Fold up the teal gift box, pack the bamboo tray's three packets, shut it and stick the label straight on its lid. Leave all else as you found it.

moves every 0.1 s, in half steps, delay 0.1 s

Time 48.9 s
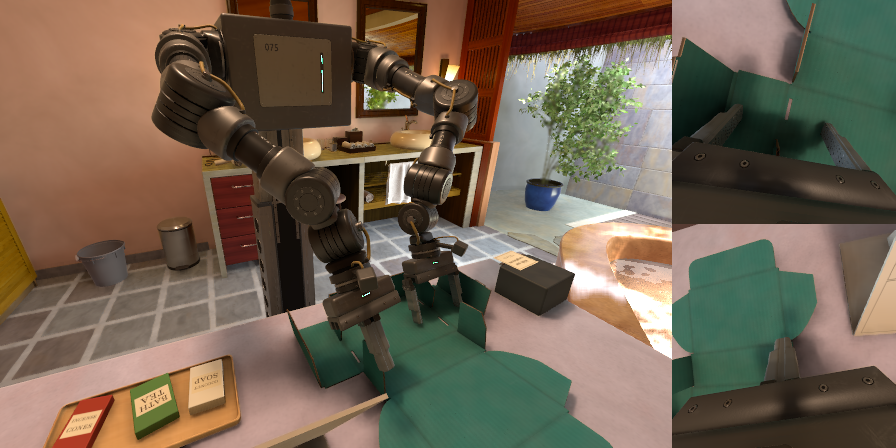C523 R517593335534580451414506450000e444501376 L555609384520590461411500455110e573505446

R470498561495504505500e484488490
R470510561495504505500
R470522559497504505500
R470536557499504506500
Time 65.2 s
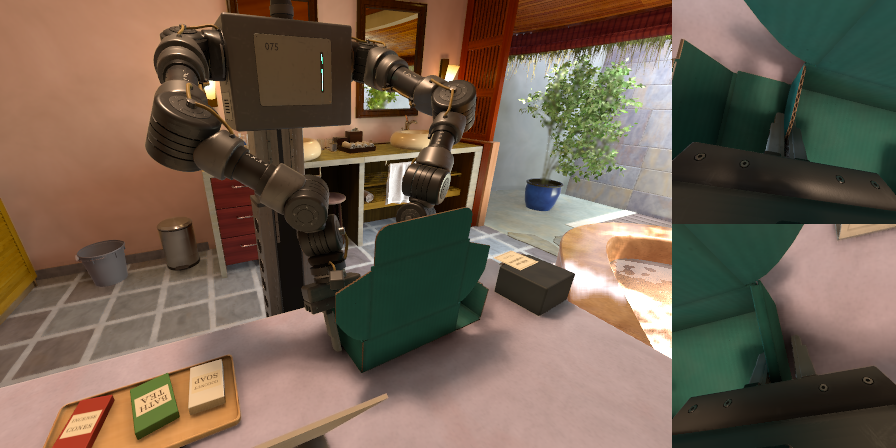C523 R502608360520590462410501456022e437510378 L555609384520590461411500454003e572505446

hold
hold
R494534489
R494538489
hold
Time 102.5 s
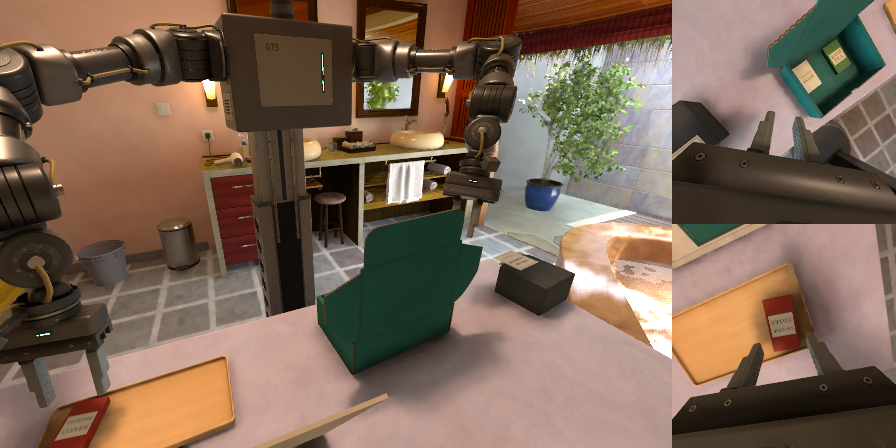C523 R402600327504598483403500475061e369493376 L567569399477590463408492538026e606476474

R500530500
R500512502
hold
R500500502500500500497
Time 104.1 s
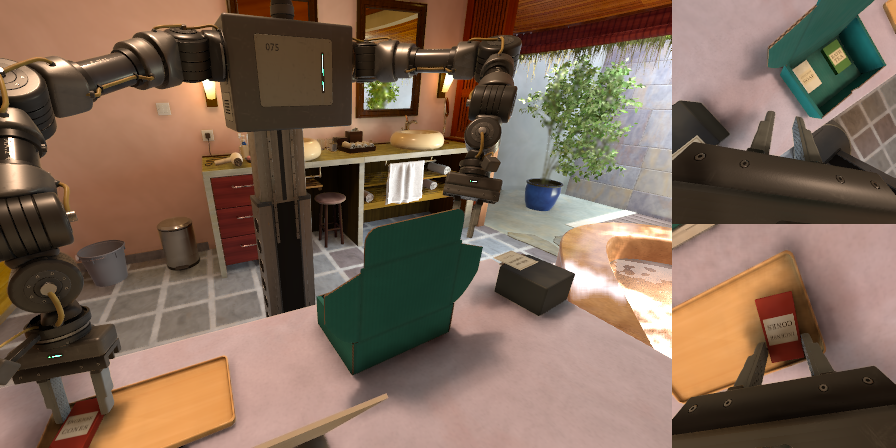C523 R403607327504598483403500477046e372498376 L567569399477590463408491538026e606476474

R500500502500500500497
hold
hold
hold
hold
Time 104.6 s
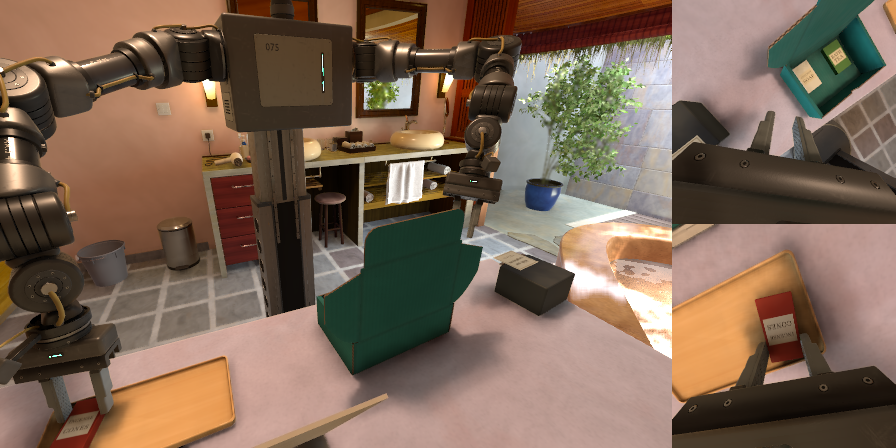C523 R403607327504598483403500477044e372498376 L567569399477590463408491538026e606476474

R500480500
R500456500
R502422500e472446500
R509404505
R533414515500498500500
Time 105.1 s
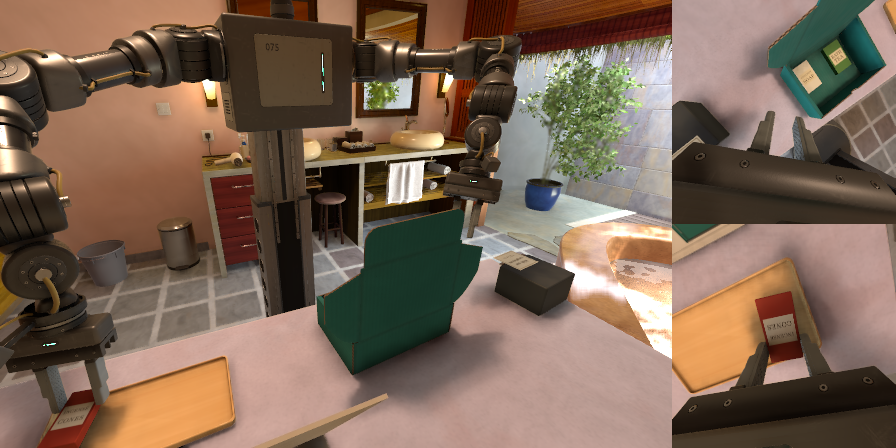C523 R403600327504598483403500477044e369493376 L567569399477590463408491538026e606476474

R561440530500496500500
R591470543500494500500
R606486549500494500500
R613496552502494500500
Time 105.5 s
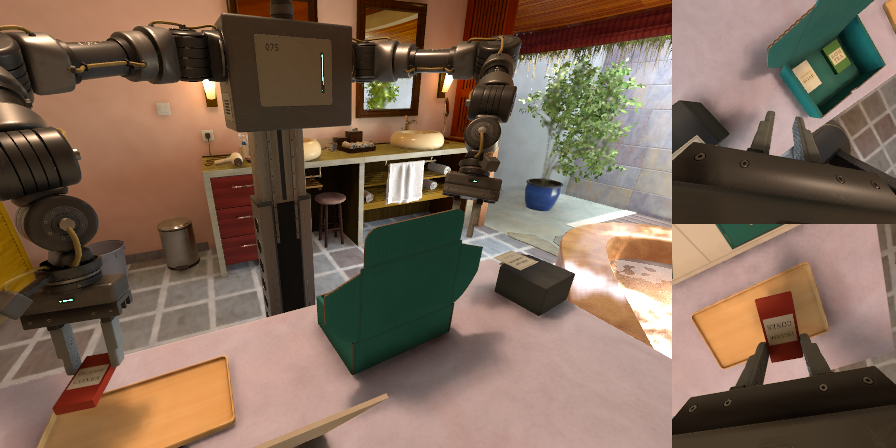C523 R415587333505598483403500474044e370486374 L567569399477590463408492538026e606476474

R613498554502494500500e571506474
R613498556500494500500
R613496556500492500500
R611496555500492500500
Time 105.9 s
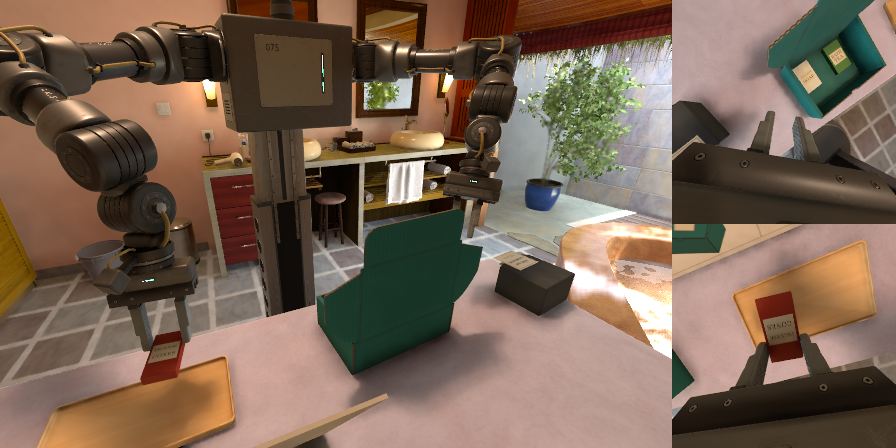C523 R437587344505598483405500470044e384488369 L567569399477590463408492538026e607476474

R611496555500494500500
R613498554500494500500
R613498556502494500500e604506491
R613498556502494500500
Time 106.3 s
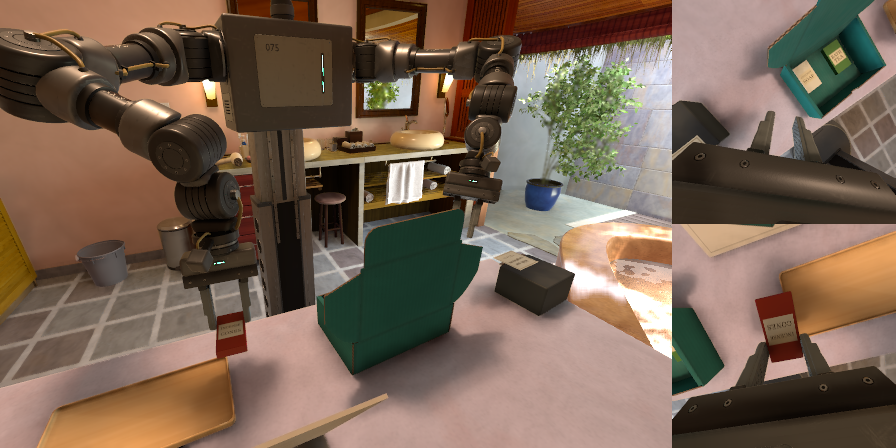C523 R456586353506598483406500466044e398490367 L567569399477590463408492538026e606476474

R611496555500494500500
R613496556500492500500
R609496555500492500500
R613496556500494500500
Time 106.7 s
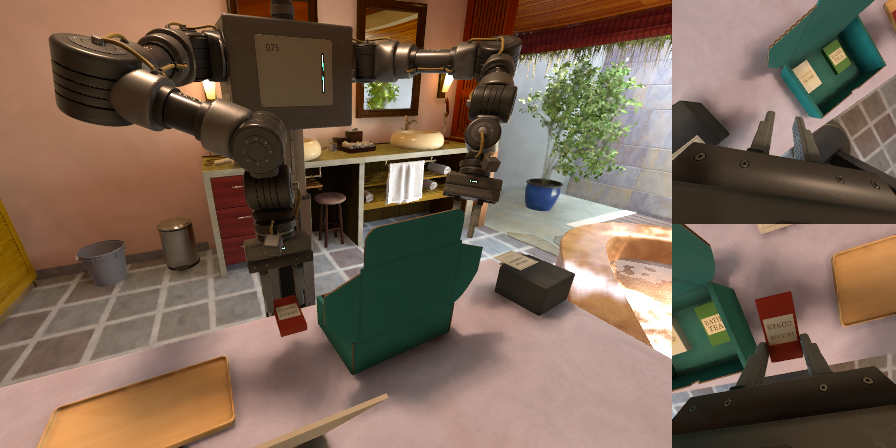C523 R480585364507598484408500462044e424492368 L567569399477590463408491538026e607476474

R613496554500494500500
R613496554500494500500
R611496555500494500500
R600496550500494498500
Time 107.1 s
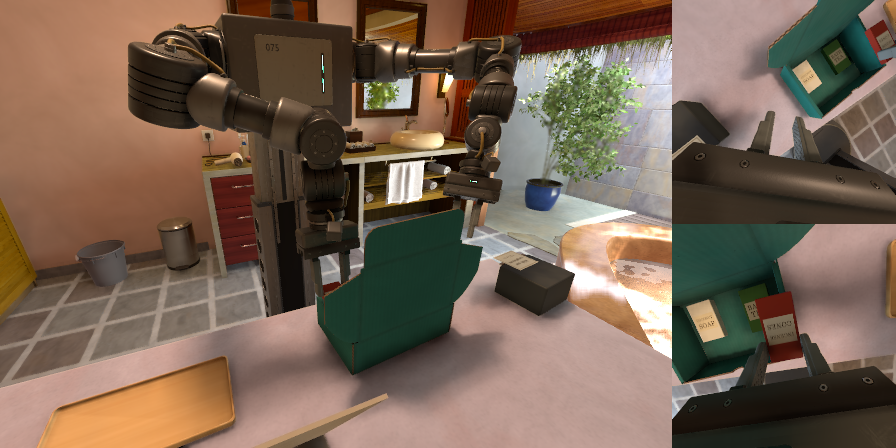C523 R502585375507599485409500458044e446494375 L567569399477590463408491538026e606476474

R583496541
R561498530500496500500
R543498520
R522500511498498500500
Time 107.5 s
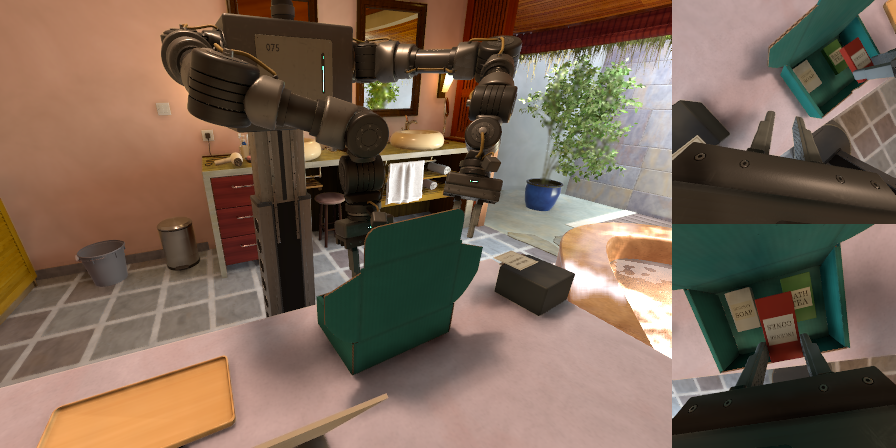C523 R516584382508599485410500456044e456494380 L567569399477590463408491538026e607476474

hold
R500500500
hold
hold
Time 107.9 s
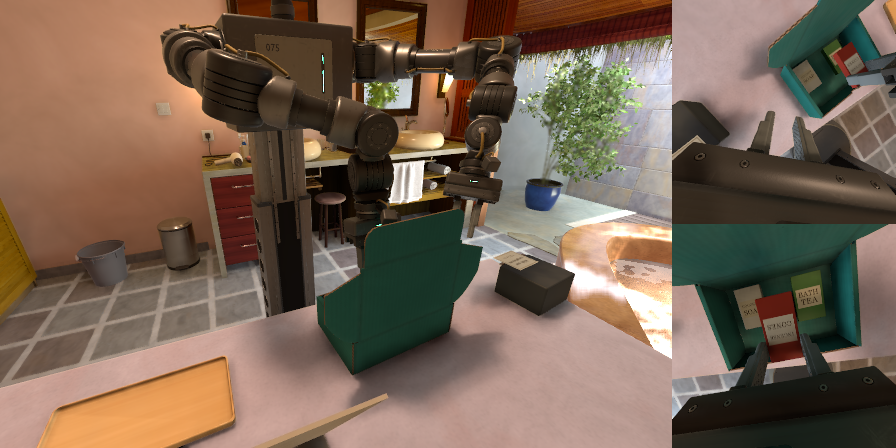C523 R519585383508598484411500455044e459494382 L567569399477590463408491538026e607476474

hold
R500534500
R500568498e504536516
R498598500e508554525
